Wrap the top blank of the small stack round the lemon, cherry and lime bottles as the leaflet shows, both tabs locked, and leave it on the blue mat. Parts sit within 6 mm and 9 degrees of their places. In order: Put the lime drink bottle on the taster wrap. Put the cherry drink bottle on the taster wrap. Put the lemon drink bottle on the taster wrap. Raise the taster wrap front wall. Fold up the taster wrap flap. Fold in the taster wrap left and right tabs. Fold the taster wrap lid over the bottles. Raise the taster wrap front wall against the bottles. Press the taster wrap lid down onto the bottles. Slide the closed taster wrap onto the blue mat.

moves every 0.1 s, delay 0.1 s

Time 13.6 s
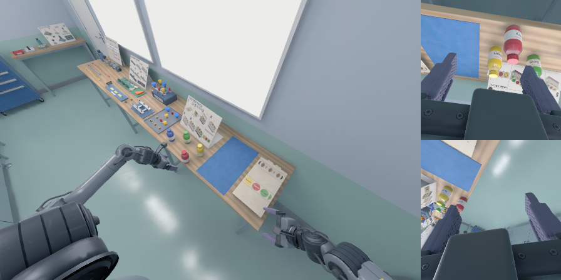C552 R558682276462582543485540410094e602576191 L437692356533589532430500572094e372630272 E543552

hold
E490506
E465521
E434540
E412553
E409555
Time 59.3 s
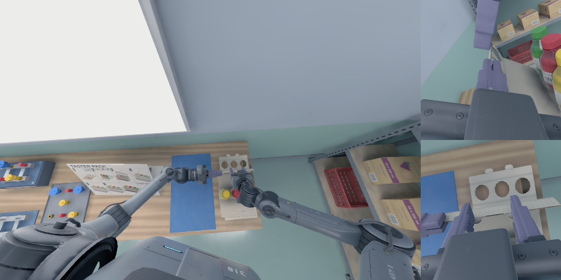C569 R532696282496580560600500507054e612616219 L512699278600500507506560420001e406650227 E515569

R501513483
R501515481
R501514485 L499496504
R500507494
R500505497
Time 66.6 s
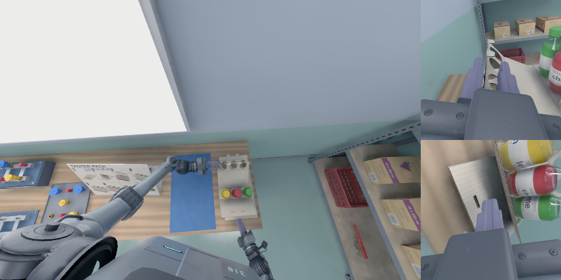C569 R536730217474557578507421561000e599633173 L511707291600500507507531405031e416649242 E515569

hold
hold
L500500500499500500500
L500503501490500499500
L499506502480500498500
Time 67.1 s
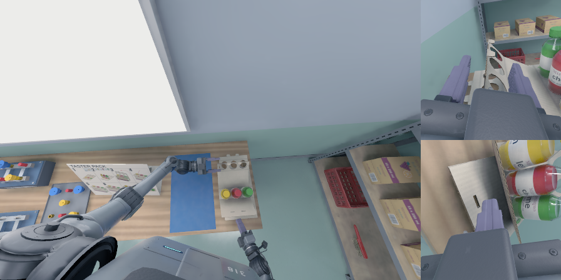C569 R536730217474557578507421561000e599633173 L511707292600500507507531405056e416649243 E515569

L499507502475500498500
L499507501474501498500
L499508500475501498500
L499509498476500499500
L499511494476500499500
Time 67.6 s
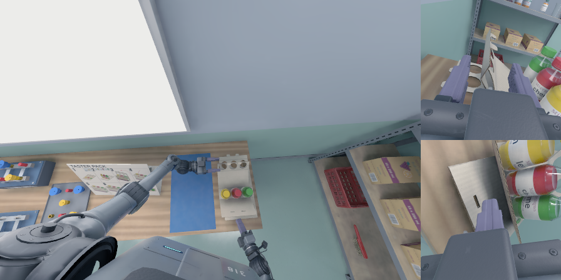C569 R536730217474557578507421561000e599633173 L511711292600499507507486401056e422649249 E515569

L499511490479500499500e514497511
L500508487e508500500
L500504485500500500460e499504489
L499502489502500500460e496504490
L500500497502500500460
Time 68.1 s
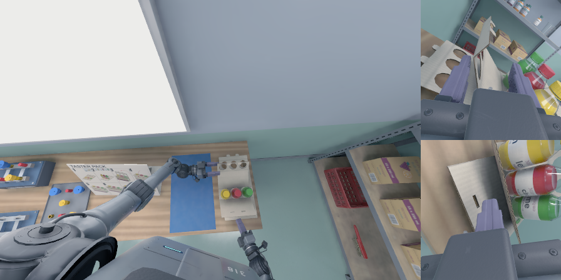C569 R536730217474557578507421561000e599633173 L510716286600500507507460409056e426649249 E515569

hold
L500500500500500500460
L500500499500500500469
hold
hold
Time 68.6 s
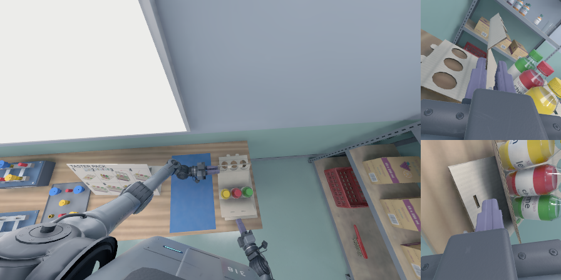C569 R536730217474557578507421561000e599633173 L510716285600500507507461408016e425649248 E515569

hold
L500500500
hold
hold
R499499509 L501495494508500500500
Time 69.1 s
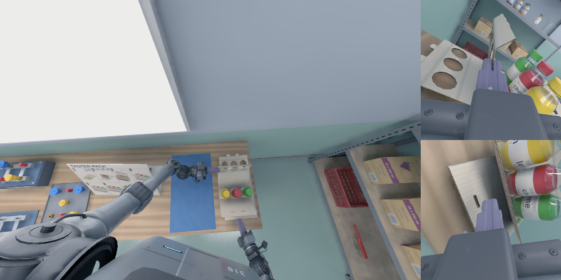C569 R536730217474557578507421561000e599633173 L510716285600500507507461408001e425649248 E515569

R499499518 L501490488516500501500
R499499521e503501513 L501489485518500501500
R498499520 L501490485518500501500
R498498521 L501491485518500501500
R499498519 L501492484518500501500
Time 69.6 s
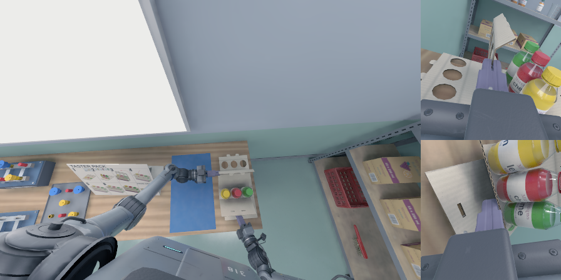C569 R535729226474557578507421561000e600633178 L511711279600500507507490401001e419651234 E515569

R499497518 L501493484518500501500
R499497518 L501494484518500501500
R499497516 L501495483518500501500
R499496516 L501495483518500501500
R499497514 L501496483518500501500
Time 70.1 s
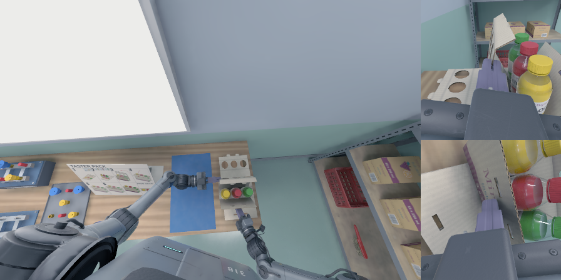C569 R535728236474557578507421561000e602632182 L511707270600500507507525403001e413651223 E515569

R499498512 L501497482519500501500
R499498511 L501498482518500501500
R499499509 L501499482518500501500
R500499505 L501500483518500501500
L501501484518501501500
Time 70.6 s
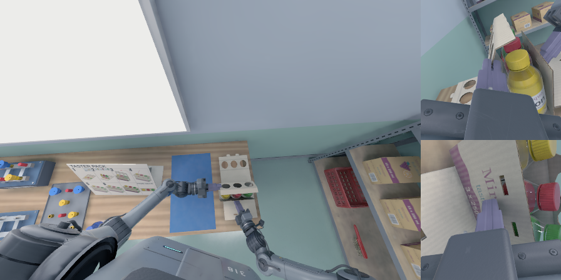C569 R534727241474557577507421561000e603632184 L512706259600500507506557418001e409650216 E515569

R500500501 L501502485519501502500
L501503486519500501500
L501503490518500501500e499500497
L501504494518500501500
L501504496518500501500
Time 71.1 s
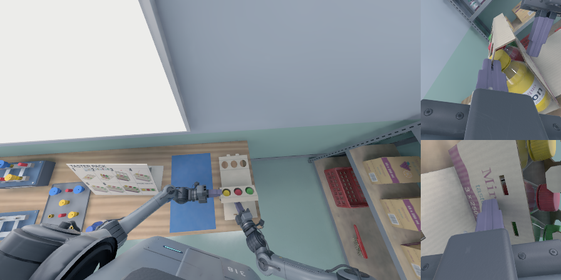C569 R534726242474557578507421561000e603632184 L512708252600500507504582443001e406649213 E515569

L501504497518500501500
L501505497519500501500
L501505498519500501500
L501505499517500502500
L500504500515500502500
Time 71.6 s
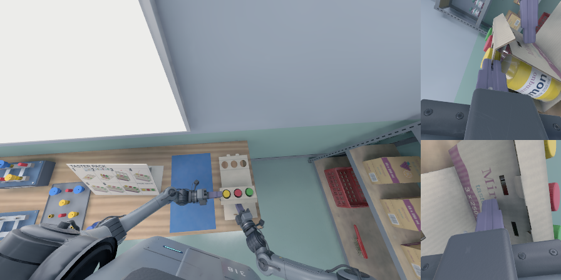C569 R534726242474557578507421561000e603632184 L513711250600500507502597475001e405649216 E515569

L500503500513500501500
L501503500512500500500
L501503500511500501500
L501502500509500501500
L500501500506500500500
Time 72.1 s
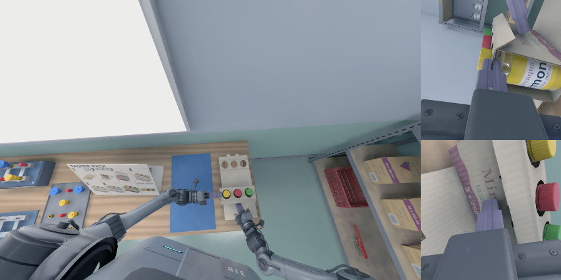C569 R534726242474557578507421561000e603632184 L513713250600500507500600498001e404649218 E515569

hold
hold
R501497490 L500500501
R501493480 L500500501502500500500
R502491476498499500500e507492494 L500500501
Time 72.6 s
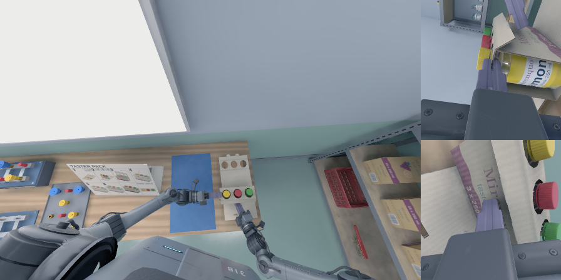C569 R535725239474557578507421561000e603632183 L513713250600500507500600501001e404649219 E515569

R502488480496499500500 L500500502502500500500
R503482485492499500500
R502477486487498500540
R503474491485497500540
R502475496484497501540
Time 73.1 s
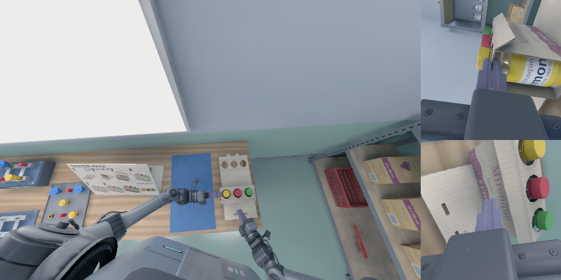C569 R536716229472569567505432573000e611623181 L513713250600500507500600502001e404649220 E515569

R501478502483497501540
R500480508483496501540
R500483512483496501540
R501485515483497500540
R501488518483497500539
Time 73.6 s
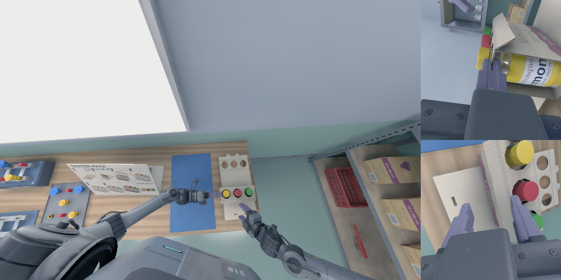C569 R536705231468585543501455589055e623606185 L513713250600500507500600502001e404649220 E515569

R501491521483496500500
R503497524483496500500e497500545
R504504527482497500500
R503510529483498500500
R501514527486498499500
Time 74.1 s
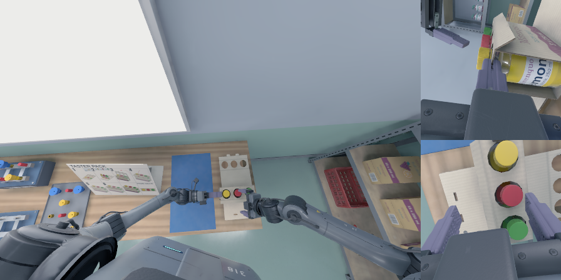C569 R537702244466593509495488599094e623603205 L513713250600500507500600502001e404649220 E515569

R498518518491499499500
R495521508496500500500
R494523501
R494522501
R494520502500500500500
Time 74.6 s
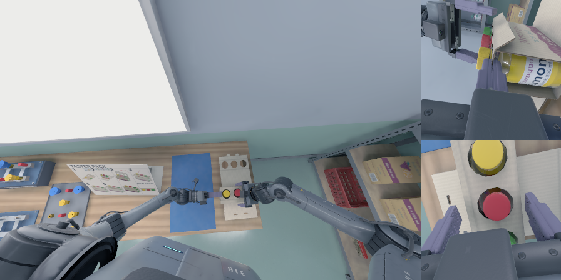C569 R535713250466594498493500600094e616610218 L513713250600500507500600502001e404649220 E515569

R494517502
R495515502
R496513502
R498508502
hold
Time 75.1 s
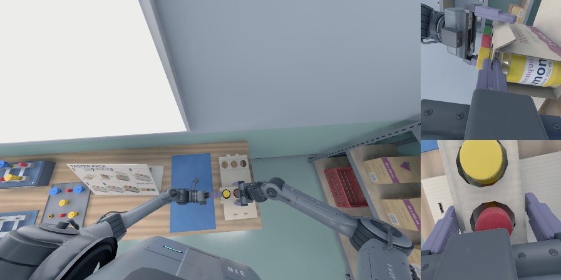C569 R532722251466594498493500600094e611616220 L513713250600500507500600502001e404649220 E515569

hold
R500500501500500500460
R500500500500500500460
R500499501500500500460
hold
R500499501500500500460
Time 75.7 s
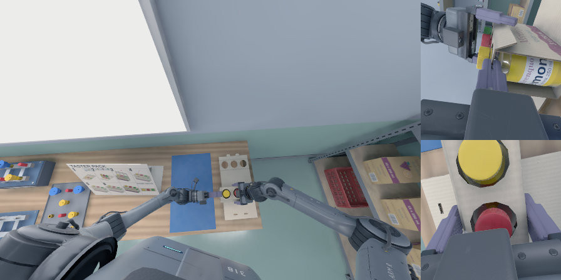C569 R533722252466594498494500600078e611616220 L513713250600500507500600502001e404649220 E515569

R500499499500500500490
R500499499500499500490
R500499499500499500490
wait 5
L500500501501500500513
hold
hold
hold
hold
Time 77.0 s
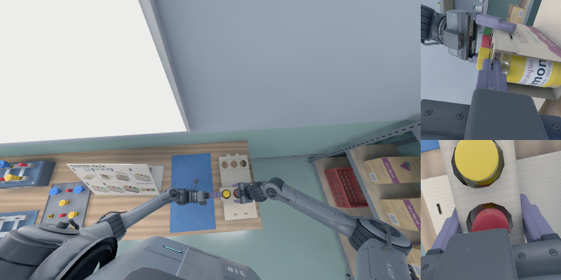C569 R533722252466594498494499600074e611616220 L513713250600500507500600502001e404649220 E515569

hold
L492501499
L478501498500500501500
L465498496500500503500
L459493494500500506500
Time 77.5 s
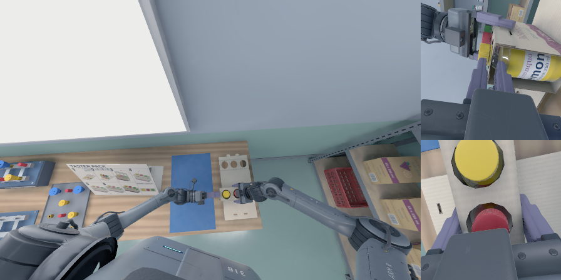C569 R532722252466594498493500600074e611616220 L508713250600500507500600503014e401648219 E515569

R500495500e501496503 L456488494499500509500e460477478
R498488500e503493503 L454485493499500511500e458472476
R489485502e500497505 L452485493499500512500
R476489502e492505510 L451485494499500512500
R465491501e484511514 L451486493499500512540
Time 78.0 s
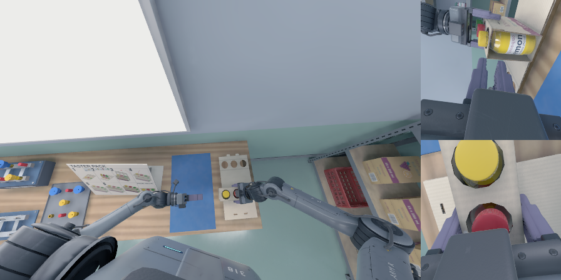C569 R531719251466594498493500600074e611615222 L483707247598519507481598502014e378634208 E515569

R460493500e479513516 L451487492499500513540
R459495500e475514517 L451489492499500513540
R459498500e473515516 L450491493500500513540
R459498501e471515516 L449493492500500513532
R459499501e469514515 L448494492499500513500
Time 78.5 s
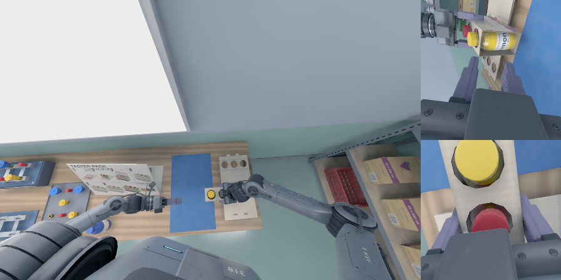C569 R509718251466594498493500600074e599623230 L455700243590543506457590501043e358610204 E515569

R465499501e473512512 L457495494499500511500e480458512
R477499501e482507507 L473498496499500507500e483467529
R488498501e489504505 L486500498500500504500e485472557
R490498500e490503504 L485498498500500504500e489472566
R487498500e489504504 L480497498500499505500e495477548
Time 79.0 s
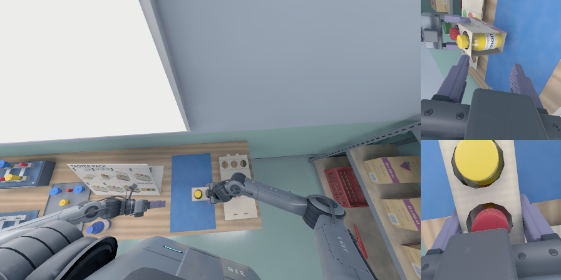C569 R493718252466594498493500600074e586629236 L435698239581559505441581499060e347588219 E515569

R486498500e489504504 L481498497500499504500e499483532
R485499500e486504504 L486499497500500503500
R474500501e476506506 L493499500500500502500
R463501500e467509508 L497500500
R461503499e465509507
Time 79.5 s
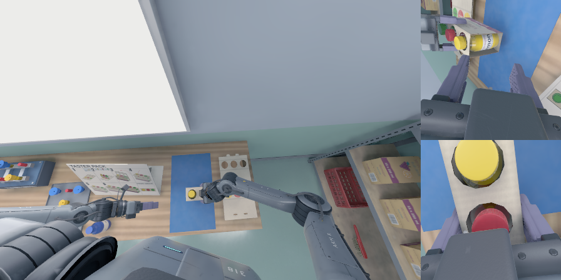C569 R483719252466594498493500600074e577632238 L427697238577564505436577499060e346580236 E515569

R467505500e468507505
R475509501e473506502
R482510501e479505500
R491505501e490502500
Re498500500
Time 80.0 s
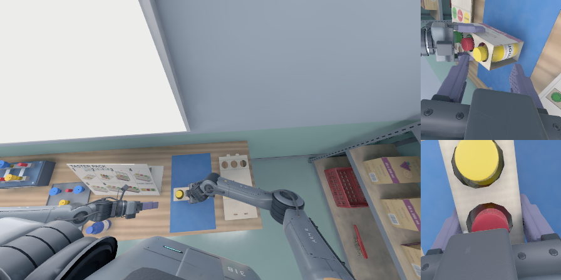C569 R467724252466594498493500600074e561636240 L427697238577564505436577499060e346580237 E515569

hold
R501497500
R500498500
R500502500
R501505501
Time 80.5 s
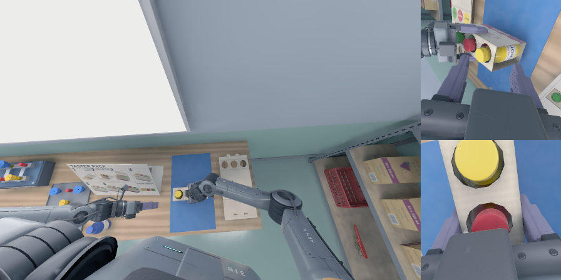C569 R465725252466594498493500600074e560636240 L427697238577564505436577499060e346580236 E515569

R501504501
R500504500500500500520
R499502500
hold
hold
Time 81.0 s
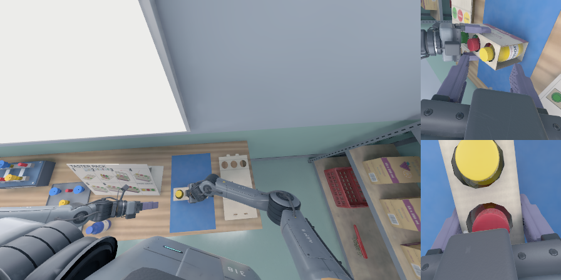C569 R465728252466594498493500600074e559637239 L427697238577564505436577499060e346580236 E515569

hold
hold
R503496500
R508481500
R513467500
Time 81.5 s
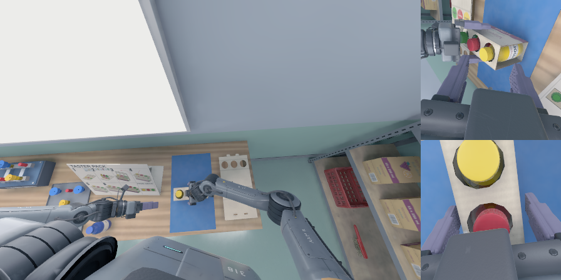C569 R465727252466594498493500600094e560636239 L426697238577564505436577499060e346580236 E515569

R515463499e521490506
R516466493e521491505
R519471483
R522475473
R524478467
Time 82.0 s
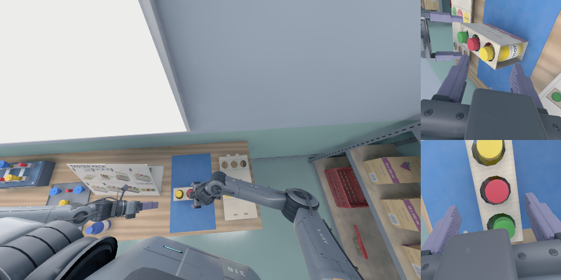C569 R474709248466594498493499600094e572632241 L426696239577564505436577499060e346579237 E515569

R525480464
R526480463
R522483468
R512491482
hold
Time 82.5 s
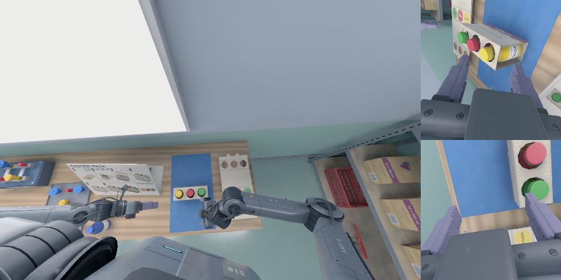C569 R488697230466594498493499600094e587630233 L427696238577564505436577499060e346579237 E515569

hold
R500500500
hold
hold
hold
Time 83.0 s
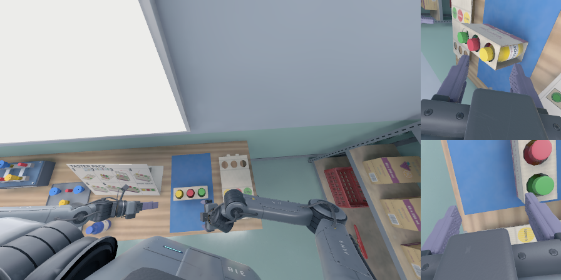C569 R488696228466594498493500600094e588630232 L427696238577564505436577499060e346580237 E515569

hold
hold
hold
hold
hold
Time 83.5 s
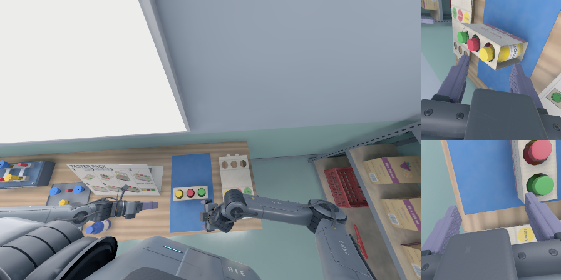C569 R488696228466594498493500600094e588630232 L427696238577564505436577499060e346580237 E515569

done
